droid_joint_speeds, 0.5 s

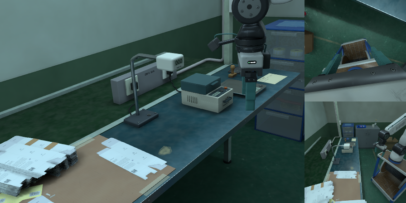R joints 12 -15 136 0 59 -12, 549 -99 284, 0 0 -100, -1 -100 0, 92. Camera 636 644 594, 19 -90 -39, -98 -17 -9

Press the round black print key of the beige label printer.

[0.57, 0.27, -0.15, 0.00, -0.13, -0.35, 0.44]
